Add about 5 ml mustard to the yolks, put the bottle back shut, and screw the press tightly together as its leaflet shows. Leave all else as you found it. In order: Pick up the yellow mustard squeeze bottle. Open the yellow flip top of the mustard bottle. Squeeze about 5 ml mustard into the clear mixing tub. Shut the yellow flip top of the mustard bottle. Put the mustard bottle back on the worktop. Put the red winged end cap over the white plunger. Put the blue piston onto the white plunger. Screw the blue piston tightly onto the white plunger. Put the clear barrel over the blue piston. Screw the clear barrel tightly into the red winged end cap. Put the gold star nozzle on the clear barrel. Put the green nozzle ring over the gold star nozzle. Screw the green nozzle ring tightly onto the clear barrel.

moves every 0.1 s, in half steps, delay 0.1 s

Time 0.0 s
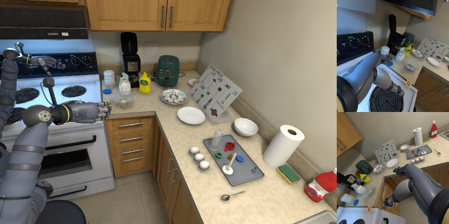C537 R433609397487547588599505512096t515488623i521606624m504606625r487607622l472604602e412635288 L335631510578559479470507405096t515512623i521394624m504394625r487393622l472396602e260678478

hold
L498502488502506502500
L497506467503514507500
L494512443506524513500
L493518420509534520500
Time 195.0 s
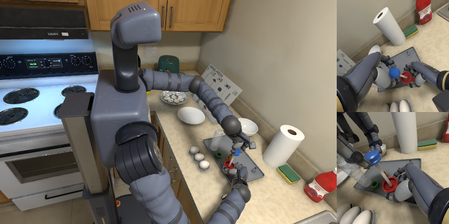C537 R596689392470556578593500536031t517515625i516577625m506545563r490543556l478542551e531658289 L595659393499600500405500469032t516476624i523430625m506428625r490460559l479460553e543608459

L500500502498598500500t499483496i500507499l500499498e470486581
L499500504498602500500t500481495i500508498m500510497
Rt499522496 L502500502498600500500r500499499l500499499
L502500500498592500500l500499499e478484543
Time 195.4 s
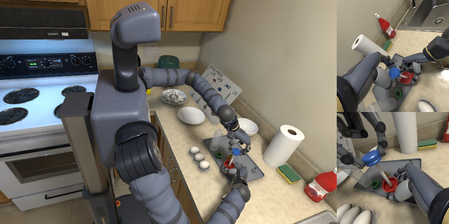C537 R596689392470556578593500536031t516515625i516577625m506545563r490543556l478542551e531658289 L595659393499600501406499534031t515476624i524431625m507429625r490459557l478459552e537606474

L502500500498584500500i499506499r499499499
L502500500498578500500
L504500501498576500500
L504500501498576500500r500498499
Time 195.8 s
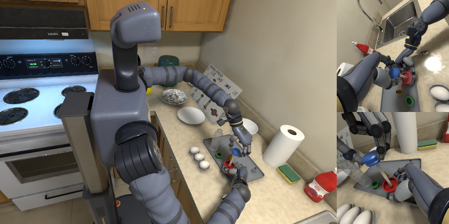C537 R596689392470556578593500536031t516515624i516577625m506545563r490543556l478542551e531658289 L595659393500600501442499582031t515476624i524431625m507429625r490458556l478458551e535605477

L502500500498578500500
L502500498498580500500e516542458
L502502498500586500500
L502502498500596502500
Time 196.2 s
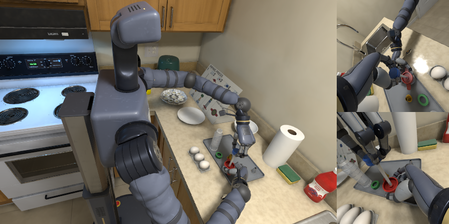C537 R596688392470556578593500536031t516515624i516577625m506545563r490543556l478542551e531658289 L595659394500600500500500600031t516476624i524431625m507429625r490457556l478458551e539612468

L503500496500594502500
L501500496500580502500
L500500498500556500500t499490498i499504499m500506499
L500500498500528500500t500499500i500501500m500501500
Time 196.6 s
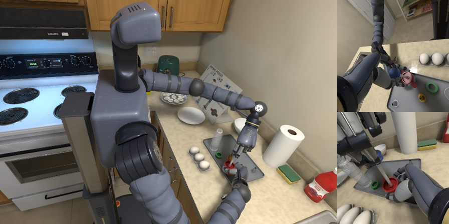C537 R596688392470555578593500536031t516515625i516577625m506545563r490543556l478542551e531658289 L595659393500600499555500584031t516476624i524431625m507428625r490457556l478458551e545611451

L500502500t500501500i500499500m500499500
Lt500503500i500497500m500497500
L500502500500488500500t500503500i500496500m500496500
L500500498500464500500t499507500i500492500m500493500r500501502l500501501e489502547
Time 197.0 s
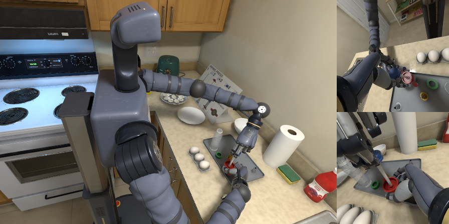C537 R596689392470556578593500536031t516515625i516577625m506545563r490543556l478542551e531658289 L595659393500600500555500583038t516480624i524428625m507426626r490457556l478458551e545611450

L500500500500438500500t499507500m500495500r500502503l500502504
L499500504500416502500t499506500r500502507l500501503
L497500504500404502500t499502500r500501504l501501505
L498498502500406500500e467488578
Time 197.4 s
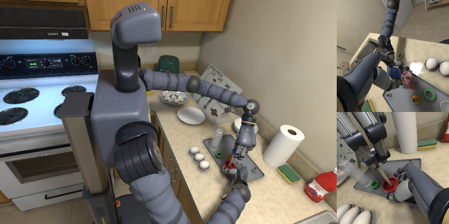C537 R596689392470556578593500536031t516515624i516577625m506545563r490543556l478542551e531658289 L595660393499600501500499600050t515487624i524421625m507421626r490459561l478460555e539612468

L498500498498412500500t500499500r500500502l500500503
L500500498498416500500l500500502
L498500498500420500500r500500502e487498522
L500498500500422500500r500500502e493514507
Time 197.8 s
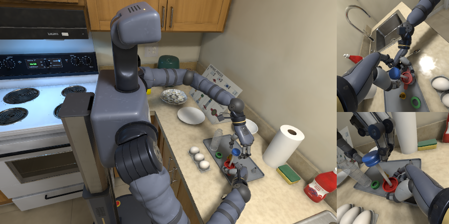C537 R596689392470556578593500536031t516515624i516577625m506545563r490543556l478542551e531658289 L595659393500600500440499580049t515486624i524421625m507421626r490459563l478460558e534609477

L500500500500418500500l501500501
L500500500500414500500
L500502498500408500500r500501501
L502502498500402500500l500501501
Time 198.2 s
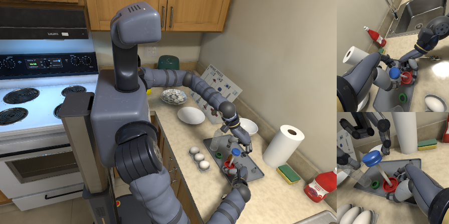C537 R596689392470556578593500536031t516515624i516577625m506545563r490543556l478542551e531658289 L595659393500600499404500528049t515486624i524421625m507421626r490459565l479460559e536611474

L502500498502398500500r500501501
L500500498502400500500t500495500i499505500m499506500
L500500498502416502500t500488500i499512500m499512500e525510425
L500500500502438502500t500495500i500506501m500506500
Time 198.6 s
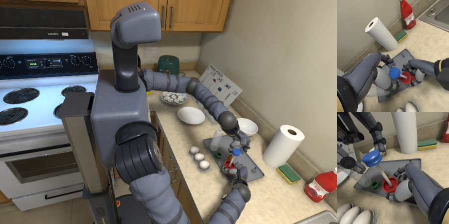C537 R596689392470556578593500536031t516515624i516577625m506545563r490543556l478542551e531658289 L595659393500600499409500459040t515481624i524426625m506426626r490460566l479461560e542614459

L500502500502466502500t500494499i500502500m500502499r500500499l500500499
L498502500t501490498i500502499m500504498r500500497l501500498
L498502502502498500500t502482496i499506498m499508497l501500497
Lt501484496r500500497
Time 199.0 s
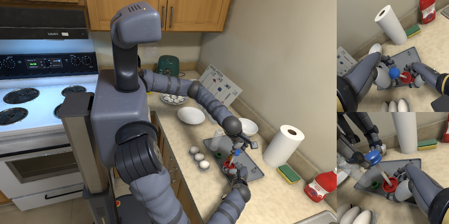C537 R596689392470556578593500536031t516515624i516577625m506545563r490543556l478542551e531658289 L595659393500600499416500445032t515475624i524429625m506427625r490460564l479461558e543615454

Lt501483495i499509498m500512496r500500497l501499497
L500500500t500490498i499506499m500510498r500500497
L500500500500518500500r500500497l500500498
L500500500500542500500m500509498r500500497l500500498e493486537
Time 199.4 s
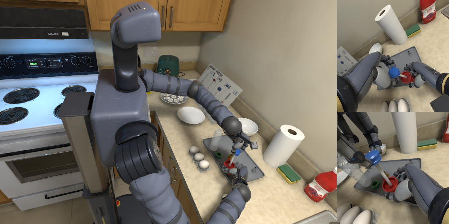C537 R596689392470556578593500536031t516515624i516577625m506545563r490543556l478542551e531658289 L595659393500600500414500450031t516476624i523430625m506428625r490460560l479461555e543615455

L500500502500568502500t500488497l500500498
L499500504500586502500t500486497i500506499r500499498l500499498
L499500504498596500500t500484496i500507499m500510497r500499498l500499498
L500500502498598500500t500482495i499508498e470488566
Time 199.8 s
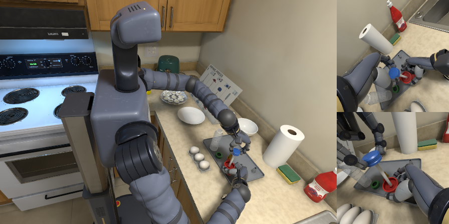C537 R596689392470556578593500536031t516515624i516577625m506545563r490543556l478542551e531658289 L595659393499600500400499508031t516476624i524431625m506428625r490459558l479460552e538613469

L502500502498594500500m500511496r499499499l500499499
L502500502498588500500l500499499e483484536
L504500501498584500500r499498499
L504500501498582500500e497496506
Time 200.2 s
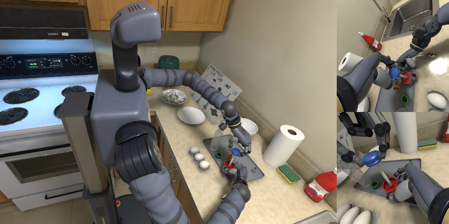C537 R596689392470556578593500536031t516515624i516577625m506545563r490543556l478542551e531658289 L595660393499600501427499569031t516476624i523431625m507429625r490458556l478459551e534609477

L504500501498580500500
L504500501498580500500
L504500501498584500500
L502500498498588500500
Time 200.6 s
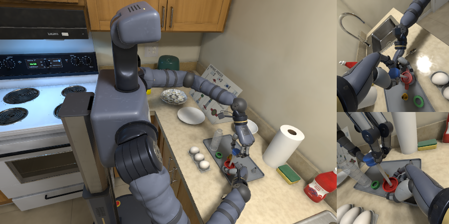C537 R596688392470556578593500536031t516515624i516577625m506545563r490543556l478542551e531658289 L595659393500600501480499598031t516476624i523431625m507429625r490458556l478459551e537612472

L502502498498594502500
L502500498498588502500
L501500496498572500500t499482495i499506499m499509497e531486422
L501500496500548500500t499491499i500503500m500505499
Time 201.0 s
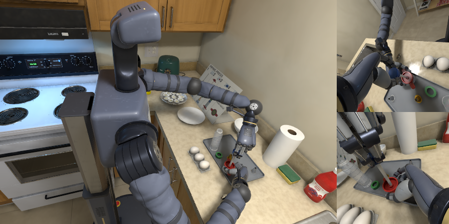C537 R596688392470556578593500536031t516515624i516577625m506545563r490543556l478542551e531658289 L595659393500600500541500591031t516476624i523431625m506429625r490458556l478459551e543612456

L500500498500522500500t500501500i500499500m501500500
Lt500502500i500499500m501499500
L500502502500500502500t500503500i500497500m500497500
L500502500500484502500t500503500i500496500m500496500
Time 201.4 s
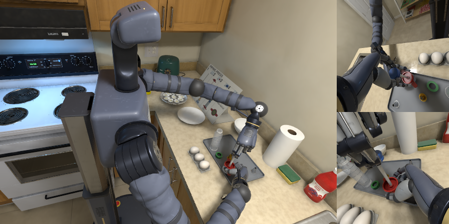C537 R596688392470556578593500536031t516515624i516577625m506545563r490543556l478542551e531658289 L595660393500600500550500587035t516479624i524429625m507427625r490458556l478459551e544611453

L500500498500458500500t499507500i500492500m500494500r500501502l500501501
L500500500500432500500t499507500m500495500r500501504l500501503
L499500504500412500500t499506500r501503505l501503504e467502586
L497500504500408500500t499502500r500501506l501501506
